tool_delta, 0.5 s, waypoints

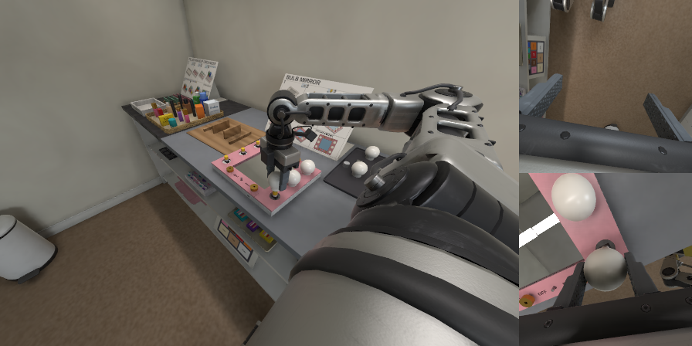R 50 336 376, 0 100 0, 50 0 -86, 50. L -320 37 -61, 0 100 0, -68 0 -74, 110. Base. Head -48 39. Camera 432, 0 63 77, 100 0 0

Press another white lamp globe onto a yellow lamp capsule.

R499499527500500500490 L500500500 B500500500
